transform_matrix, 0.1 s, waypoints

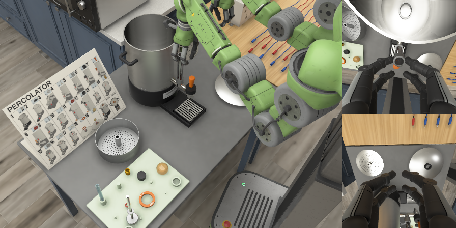R 494 -370 270, 0 0 -100, -97 26 0, 12, tips 19 -14 146, 18 14 147, -18 14 147, -18 -14 146. L 515 -65 315, 0 0 -100, -10 -99 0, 22, tips 18 19 147, 18 -19 147, -18 -17 147, -18 18 147. Base. Camera 137 813 1256, 26 -53 -81, -89 -45 1
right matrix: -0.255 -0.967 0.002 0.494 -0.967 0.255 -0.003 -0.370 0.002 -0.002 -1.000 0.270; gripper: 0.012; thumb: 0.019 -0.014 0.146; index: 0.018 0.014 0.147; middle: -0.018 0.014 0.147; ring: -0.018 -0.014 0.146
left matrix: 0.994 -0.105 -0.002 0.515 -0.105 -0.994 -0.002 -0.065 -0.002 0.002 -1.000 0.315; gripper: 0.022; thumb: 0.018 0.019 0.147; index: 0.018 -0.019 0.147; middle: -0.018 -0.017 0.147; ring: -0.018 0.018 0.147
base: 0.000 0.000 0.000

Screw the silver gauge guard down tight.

right matrix: -0.255 -0.967 0.001 0.494 -0.967 0.255 -0.004 -0.369 0.003 -0.002 -1.000 0.270
left matrix: 0.993 -0.119 -0.002 0.515 -0.119 -0.993 -0.002 -0.065 -0.002 0.002 -1.000 0.315; gripper: 0.008; thumb: 0.018 0.014 0.145; index: 0.018 -0.013 0.145; middle: -0.018 -0.013 0.145; ring: -0.018 0.013 0.145
base: 0.001 0.000 0.000
